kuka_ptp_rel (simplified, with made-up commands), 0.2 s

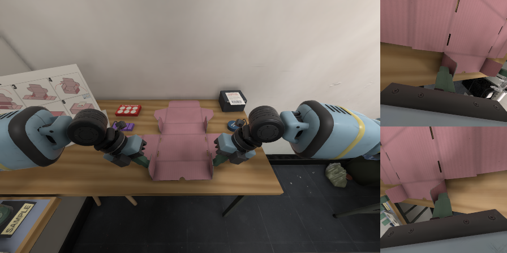R joints 117 47 -93 120 92 -61 71, 437 -94 51, 0 44 -90, 1 -90 -44, 0. L joints 117 55 -94 123 95 -61 65, 434 146 50, 0 -44 -90, 1 -90 44, 0. Torso joints 334. Base. Head -1 46. Camera 218 -1 455, 70 -1 -72, -1 -100 0

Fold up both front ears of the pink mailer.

R: PTP_REL {A1 -0.22, A2 -6.01, A3 -0.78, A4 -1.90, A5 -3.06, A6 -1.06, A7 4.95}
L: PTP_REL {A1 -0.44, A2 -5.83, A3 -0.61, A4 -0.90, A5 -3.74, A6 -0.71, A7 5.92}
L: GRIP(0.3)
